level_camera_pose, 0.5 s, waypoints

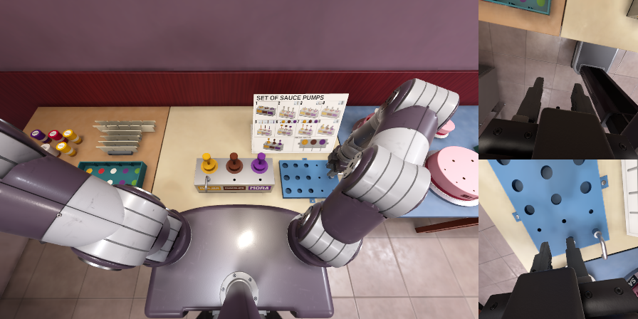R 389 742 343, -2 100 -1, 17 1 99, 25. L -415 560 134, 1 100 0, 100 -1 1, 45. Base. Head 0 62. Camera 880, 0 88 47, 100 0 0
R597685336498600499517501599025 L396640283501600500600499501045 B500500500 E500500

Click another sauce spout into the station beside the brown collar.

R611693340500600499500501600025 L396640284
